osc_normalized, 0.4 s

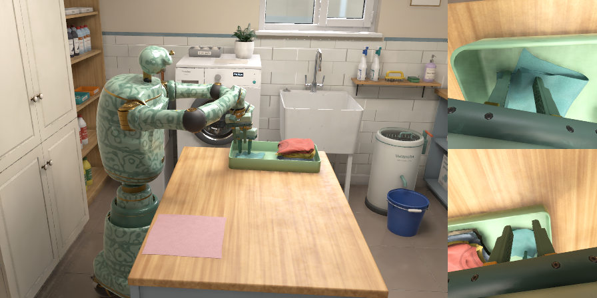R 538 -120 149, 10 4 -99, -99 -1 -10, 32. L 556 68 25, 1 -1 -100, 96 -28 1, 36. Base. Camera 598 -1865 778, -7 93 -36, 100 8 1

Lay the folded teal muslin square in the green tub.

[0.000, 0.000, 0.000, 0.000, 0.000, 0.000, 0.42, 0.003, 0.000, -0.010, 0.000, 0.000, 0.000, 0.52, 0.000, 0.000, 0.000]
